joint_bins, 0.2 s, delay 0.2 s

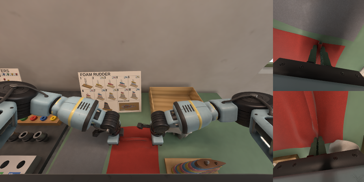R joints 98 29 -112 115 69 -71 1, 355 -100 14, -1 0 -100, 100 1 -1, 3. L joints 106 27 -121 116 -109 63 5, 359 112 14, 1 0 -100, 100 1 1, 13. Torso joints 464. Base. Head 0 43. Camera 159 0 587, 73 0 -68, 0 -100 0

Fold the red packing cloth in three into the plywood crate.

128 127 128 127 129 127 128 0 128 128 128 128 128 128 128 21 128 128 128 128 128 128
